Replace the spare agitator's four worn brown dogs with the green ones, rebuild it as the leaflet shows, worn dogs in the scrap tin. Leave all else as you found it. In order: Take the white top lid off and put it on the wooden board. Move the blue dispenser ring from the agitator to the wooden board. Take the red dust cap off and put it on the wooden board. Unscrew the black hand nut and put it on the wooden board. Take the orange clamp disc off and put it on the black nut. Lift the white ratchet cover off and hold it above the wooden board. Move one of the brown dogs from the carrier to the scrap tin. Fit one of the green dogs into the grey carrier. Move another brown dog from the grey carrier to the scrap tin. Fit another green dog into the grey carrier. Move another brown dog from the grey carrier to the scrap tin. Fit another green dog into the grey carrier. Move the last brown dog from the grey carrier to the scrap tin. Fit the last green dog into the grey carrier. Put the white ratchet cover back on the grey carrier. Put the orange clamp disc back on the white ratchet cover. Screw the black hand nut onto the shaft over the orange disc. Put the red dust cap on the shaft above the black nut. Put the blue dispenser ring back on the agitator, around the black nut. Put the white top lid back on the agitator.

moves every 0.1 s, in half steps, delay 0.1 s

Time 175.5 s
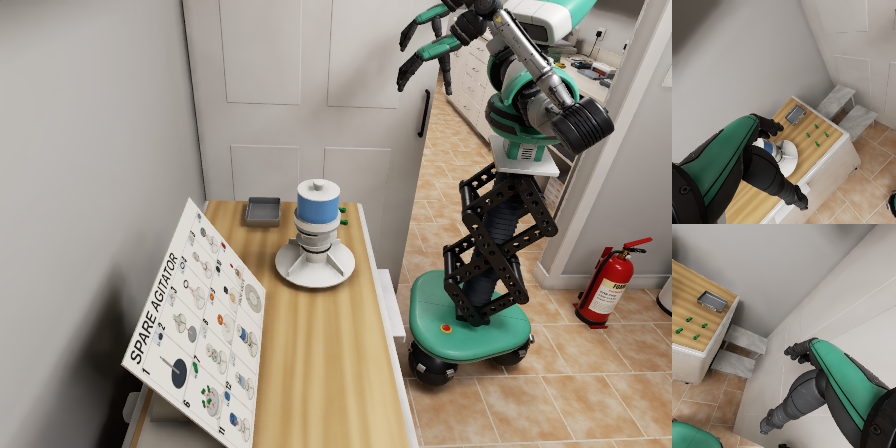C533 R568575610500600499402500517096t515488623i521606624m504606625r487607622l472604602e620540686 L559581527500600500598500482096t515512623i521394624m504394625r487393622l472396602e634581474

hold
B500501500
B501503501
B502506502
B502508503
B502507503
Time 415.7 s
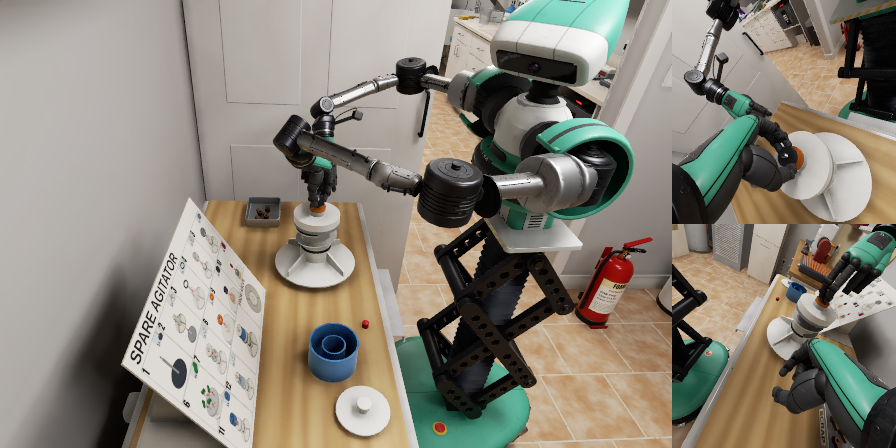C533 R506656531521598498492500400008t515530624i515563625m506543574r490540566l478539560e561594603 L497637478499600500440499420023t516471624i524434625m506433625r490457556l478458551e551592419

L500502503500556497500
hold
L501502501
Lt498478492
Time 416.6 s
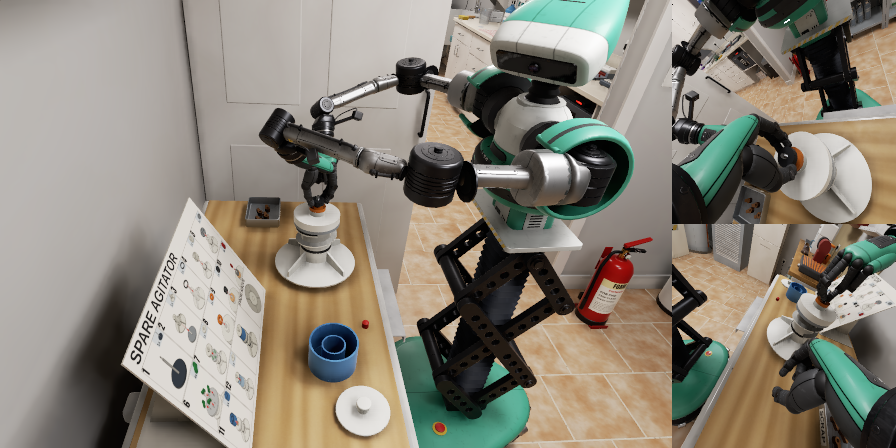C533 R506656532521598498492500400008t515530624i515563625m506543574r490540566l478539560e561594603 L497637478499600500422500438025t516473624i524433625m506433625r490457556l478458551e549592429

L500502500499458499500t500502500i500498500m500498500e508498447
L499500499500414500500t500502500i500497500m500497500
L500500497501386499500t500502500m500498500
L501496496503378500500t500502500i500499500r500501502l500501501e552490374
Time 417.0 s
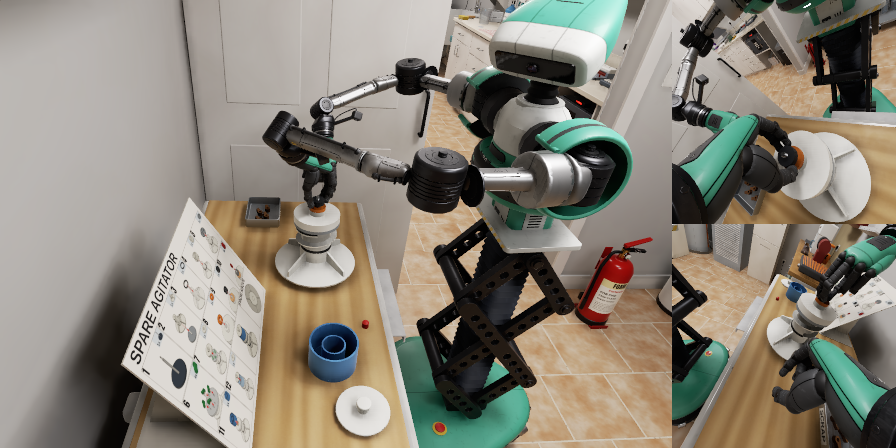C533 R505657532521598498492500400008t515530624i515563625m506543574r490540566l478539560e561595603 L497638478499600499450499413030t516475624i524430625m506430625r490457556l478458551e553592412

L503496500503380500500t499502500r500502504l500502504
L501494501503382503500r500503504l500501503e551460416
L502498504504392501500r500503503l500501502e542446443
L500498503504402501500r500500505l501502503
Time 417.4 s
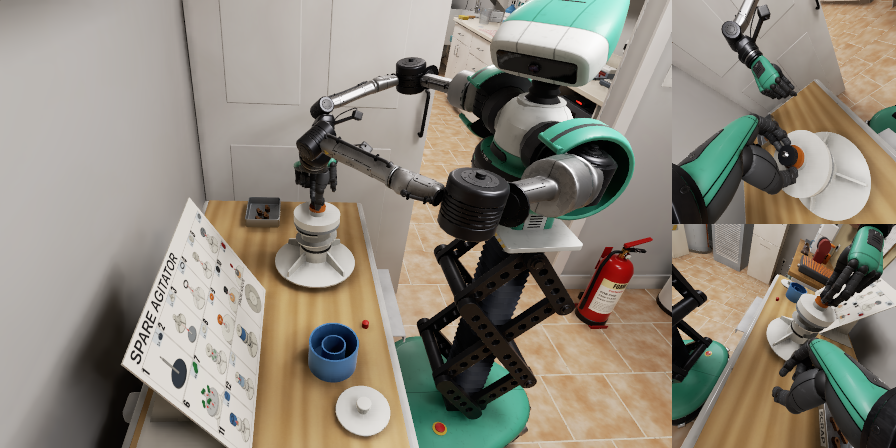C533 R506657531521598498492500400008t515530624i515563625m506543574r490540566l478539560e561595603 L497638477500600499529499404033t515477624i524429625m506429625r490460559l478460554e563585395

L499494501501408501500r500500504l501502503
L500496500501410501500
L501498501501412501500i500499500r500500502l500500502e500460514
L501500501501406501500r500500502e488484522
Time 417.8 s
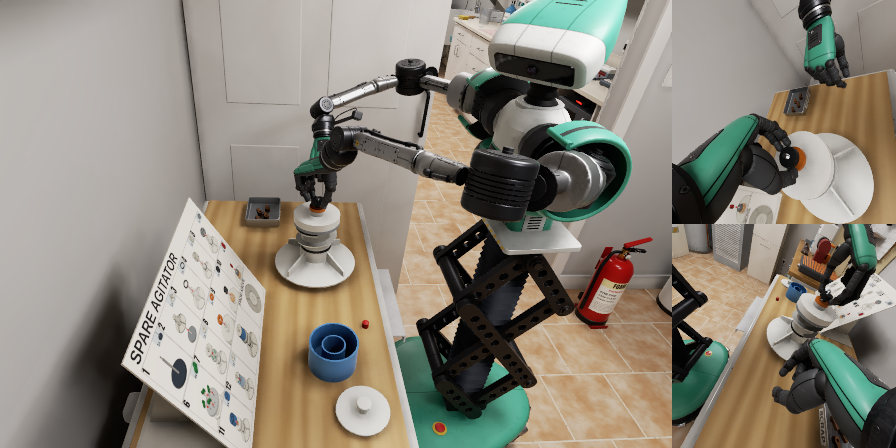C533 R505656531521598498492500400008t515530624i515563625m506543574r490540566l478539560e561595603 L497638477500600500580500440033t515477624i524429625m506429625r490460564l479462557e566574395

L500498503500396500500
L500502503500388500500l500500501
L497498503500382500500r500500501l500500501
L499498501500380500500e458486595
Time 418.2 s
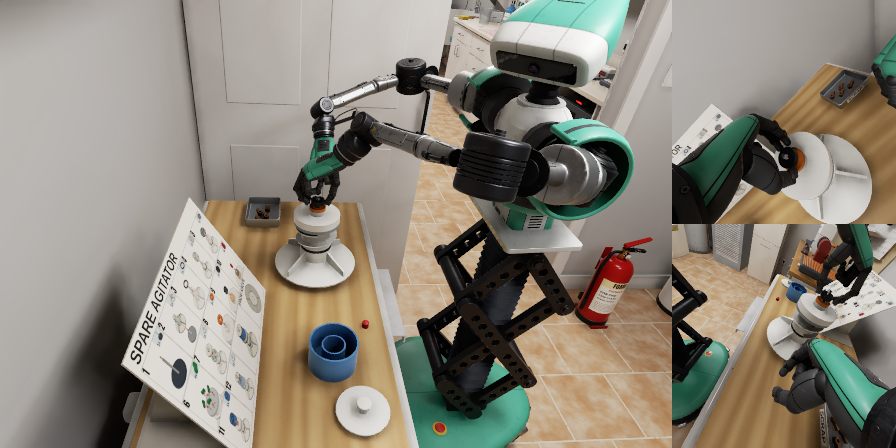C533 R506657531521598498492500400008t515530624i515563625m506543574r490540566l478539560e561594603 L497638478500600501600500507034t515477624i524428625m506429625r490460565l478462558e559572406

L501500501499378499500l501499501
L503500500499378499500e465500607
L503502500497378497500e471510610
L504500498497378497500
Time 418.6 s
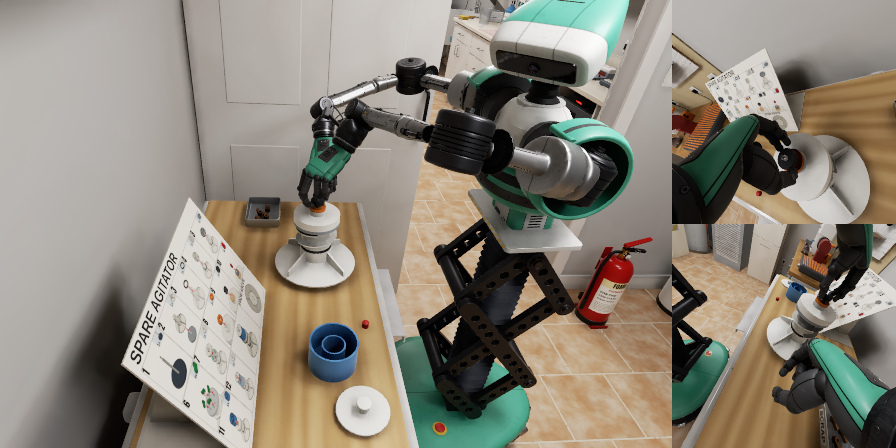C533 R506656532521598498492500400008t515530624i515563625m506543574r490540566l478539560e561594603 L497638477499600501562499579034t515478624i524428625m506429625r490460566l479461559e552572426

L504500498498380496500e481534597
L504500498500380497500
L504502498500380497500e496526589
Re500496500 L504504501501398499500e506510582
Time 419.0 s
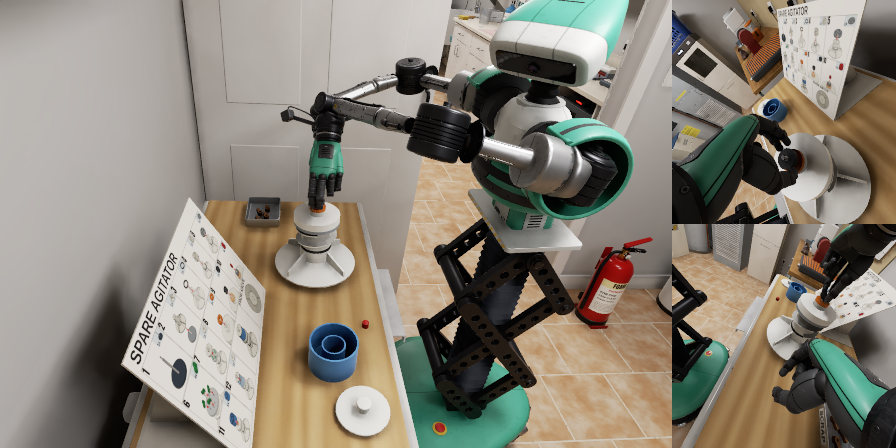C533 R505656532521598498492500400008t515530624i515563625m506543574r490540566l478539560e561594603 L497638477500600500483500599034t515478624i524428625m506429625r490460566l479461559e550578444

L501496501500440500500
hold
L501496499500498500500
hold
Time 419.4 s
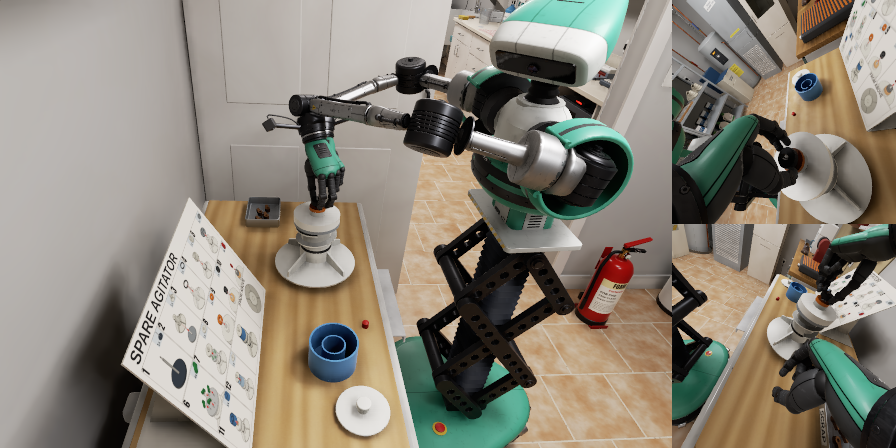C533 R505656532521598498492500400008t515530624i515563625m506543574r490540566l478539560e561594603 L497638477500600500448500585034t515478624i524428625m506429625r490460566l479461559e551578450

L500500500
hold
Lm500501500
Lt500494500i500506500m500506500
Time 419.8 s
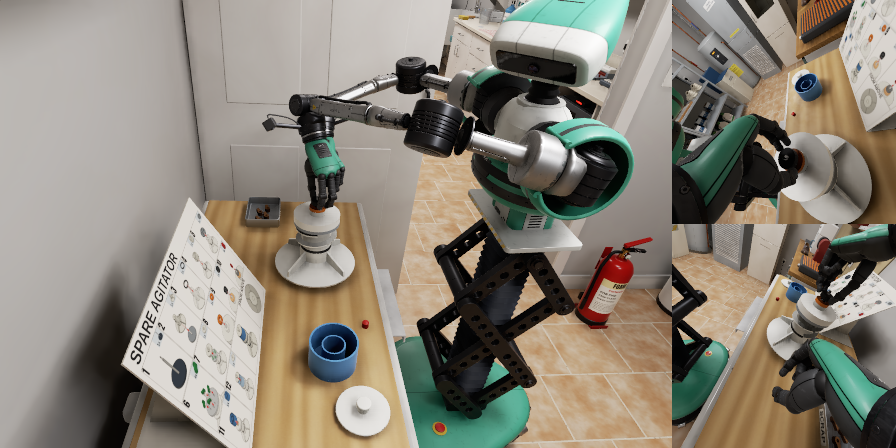C533 R506656532521598498492500400008t515530624i515563625m506543574r490540566l478539560e561594603 L497638477500600500448500586034t515478624i524428625m506429625r490460566l479461559e551578450

Lt500492501i500508501m501507501
L500500500t500495500i499502500m500501500r500500499
Lt501487497i499503499m500503498r500500497l500500498
Lt502479493i499507497m499508496
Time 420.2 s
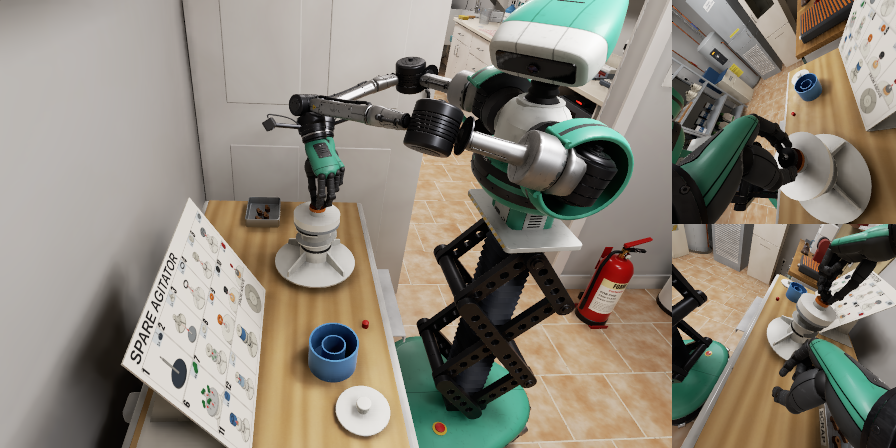C533 R506656532521598498492500400008t515530624i515563625m506543574r490540566l478539560e561594603 L497638477500600500448500586026t515474625i524433626m506433626r490460566l479461559e551579450

L501500499500504500500t502478492i499509497m500510496r500500497l500500497
L503500497500536500500t502476492i499512497m500513496r500500497e496488475
L503500497500580500500l501500498e495486438
L500498500500612500500r500500497l501499498
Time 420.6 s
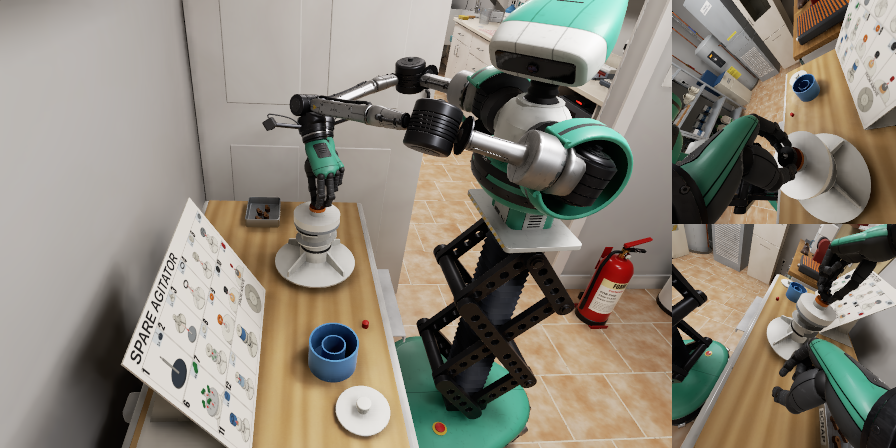C533 R505657532521598498492500400008t515530624i515563625m506543574r490540566l478539560e561594603 L497638478500600500462500593023t516472624i524434625m506434625r491460562l479461556e550577445

L497498500500620500500t500476492i498510497m499511496r500500497l500499498
L499498501499620501500l500500498
L499498501499620501500r499499497l500500498
L499498501500620500500
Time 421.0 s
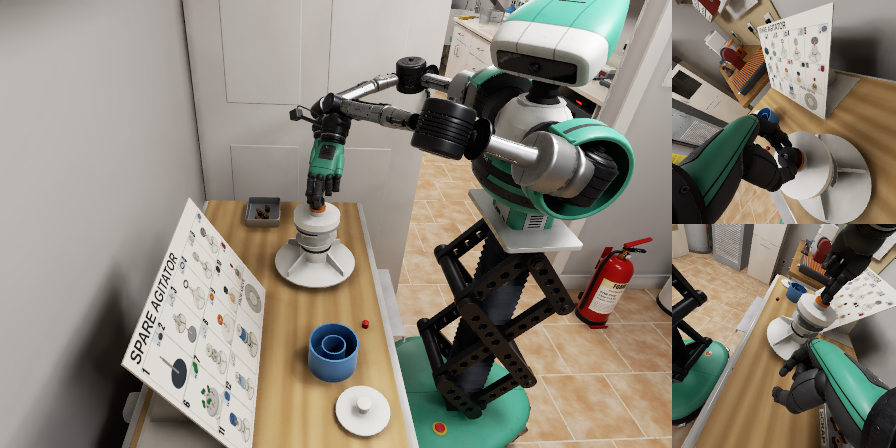C533 R506656531521598498492500400008t515530624i515563625m506543574r490540566l478539560e561594603 L497638478500600500542500591023t515472624i523435625m506434625r491460559l479460554e553570428

L499498499500620500500
L499498499500618500500r500499499l500499498e538494395
L497498500500618500500
L497498500500618500500e542514408
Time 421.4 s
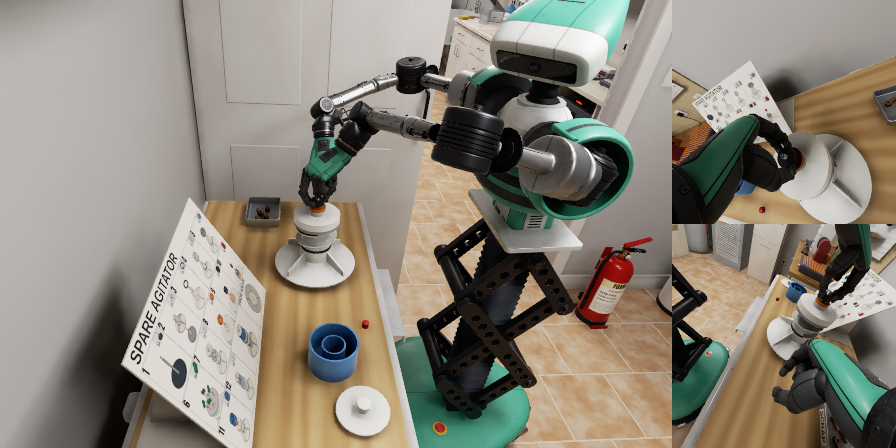C533 R506656531521598498492500400008t515530624i515563625m506543574r490540566l478539560e561594603 L498638478501600499596500530022t515472624i523435625m505434625r490459557l479459552e559569408

L497500500500616500500r500498499l500499499
L496500499501606501500
L496500499503596500500e520530458
L496500499501590499500
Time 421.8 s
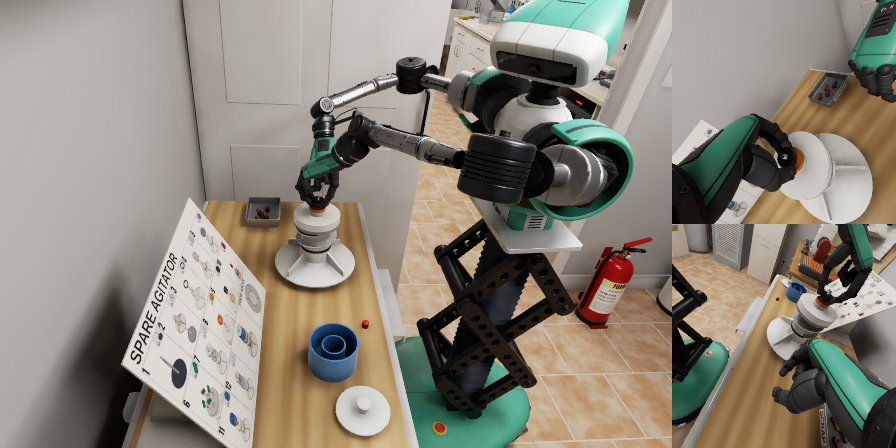C533 R506656531521598498492500400008t515530624i515563625m506543574r490540566l478539560e561594603 L498638478500600499589500454022t515472624i523435625m505435625r490457556l478458551e565575395

L496500499501588499500
L496502499501588499500
L496502499501592499500
L497502500500602497500
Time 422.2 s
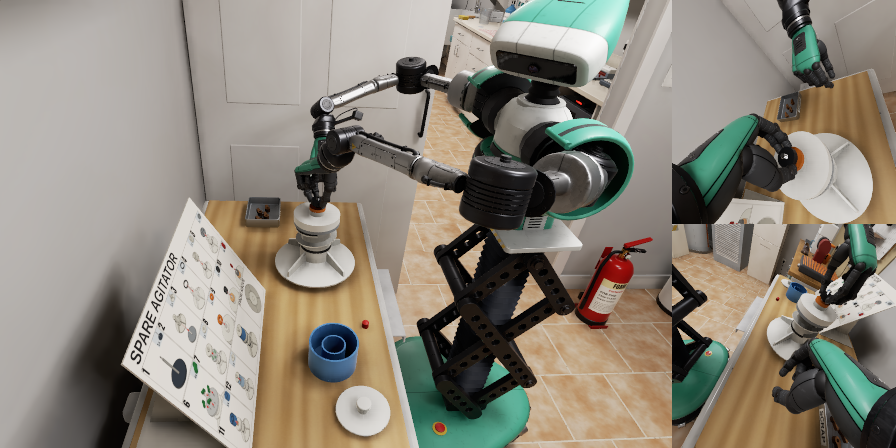C533 R506656532521598498492500400008t515530624i515563625m506543574r490540566l478539560e561594603 L498638478499600499546500411022t516472624i523435625m505435625r490457556l478458551e563584395

L497502500500610497500
L497504500501616496500t498476492i499510497m500511495
L499504501501620496500e449518614
L501504501498620496500
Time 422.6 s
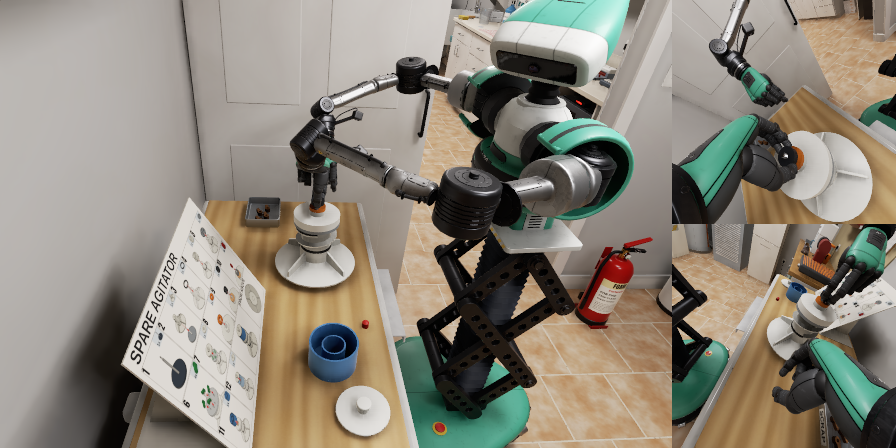C533 R506656532521598498492500400008t515530624i515563625m506543574r490540566l478539560e561594603 L497638478499600500472500404022t517472624i524434625m506434625r490457556l478458551e554592411

L501502501498608496500
L503502503498566496500
hold
hold
